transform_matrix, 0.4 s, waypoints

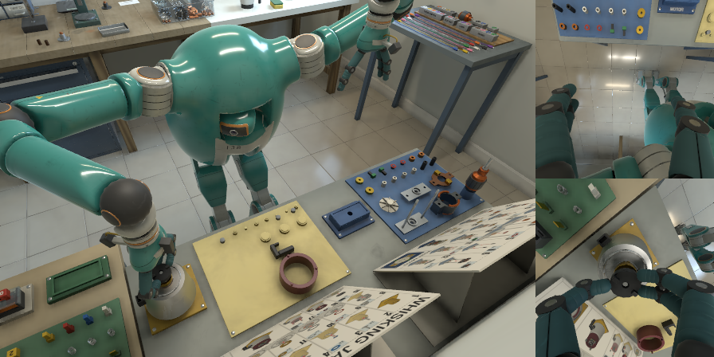R 487 -347 109, -1 -1 -100, -86 52 0, 31, tips 0 -26 129, 12 22 130, -12 23 130. L 258 314 274, 0 0 -100, 0 -100 0, 126, tips 0 75 145, 12 -74 147, -12 -74 147. Base. Camera 849 -295 709, -61 32 -72, 46 89 1
right matrix: -0.516 -0.856 -0.007 0.487 -0.856 0.516 -0.010 -0.347 0.012 0.000 -1.000 0.109; gripper: 0.031; thumb: 0.000 -0.026 0.129; index: 0.012 0.022 0.130; middle: -0.012 0.023 0.130
left matrix: 1.000 0.001 -0.005 0.258 0.001 -1.000 0.001 0.314 -0.005 -0.001 -1.000 0.274; gripper: 0.126; thumb: 0.000 0.075 0.145; index: 0.012 -0.074 0.147; middle: -0.012 -0.074 0.147
base: 0.000 0.000 0.000

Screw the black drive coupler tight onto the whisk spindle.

right matrix: -0.994 -0.113 -0.003 0.487 -0.113 0.994 -0.003 -0.348 0.004 -0.003 -1.000 0.108; gripper: 0.016; thumb: 0.000 -0.019 0.127; index: 0.012 0.018 0.129; middle: -0.012 0.016 0.128
left matrix: 1.000 0.001 -0.005 0.259 0.001 -1.000 0.001 0.314 -0.005 -0.001 -1.000 0.274
